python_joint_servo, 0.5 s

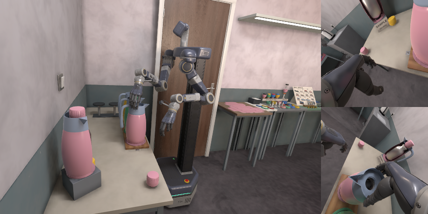R joints -59 54 20 59 -1 -78 -31, 436 274 294, 5 -4 -100, 31 95 -2, 96, tips 14 -11 123, 21 103 125, 4 104 125, -12 98 122, -28 98 105. L joints -17 -36 42 119 4 -59 34, 269 417 151, -1 0 -100, -67 -74 0, 67, tips 15 -6 124, 24 -87 125, 7 -87 125, -10 -41 65, -22 -39 59. Torso joints 690. Base. Camera 615 1403 635, -28 -92 -29, -96 27 8
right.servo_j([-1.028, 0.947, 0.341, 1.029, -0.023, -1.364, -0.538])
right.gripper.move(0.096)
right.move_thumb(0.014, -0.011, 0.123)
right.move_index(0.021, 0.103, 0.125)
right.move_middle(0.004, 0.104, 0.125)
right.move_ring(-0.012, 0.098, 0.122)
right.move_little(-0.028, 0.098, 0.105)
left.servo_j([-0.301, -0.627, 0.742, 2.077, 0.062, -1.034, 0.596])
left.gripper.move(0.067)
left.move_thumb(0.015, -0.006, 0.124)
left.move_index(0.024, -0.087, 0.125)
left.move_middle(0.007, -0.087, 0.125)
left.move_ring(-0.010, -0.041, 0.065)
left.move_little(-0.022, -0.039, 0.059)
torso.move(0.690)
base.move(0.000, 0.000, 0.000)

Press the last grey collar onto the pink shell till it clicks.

right.servo_j([-1.024, 0.931, 0.341, 0.990, -0.019, -1.327, -0.542])
right.gripper.move(0.084)
right.move_thumb(0.015, 0.020, 0.127)
right.move_index(0.021, 0.088, 0.128)
right.move_middle(0.004, 0.096, 0.126)
right.move_ring(-0.012, 0.096, 0.122)
left.servo_j([-0.306, -0.621, 0.751, 2.073, 0.066, -1.039, 0.590])
left.move_index(0.024, -0.088, 0.125)
left.move_little(-0.021, -0.039, 0.059)
torso.move(0.689)
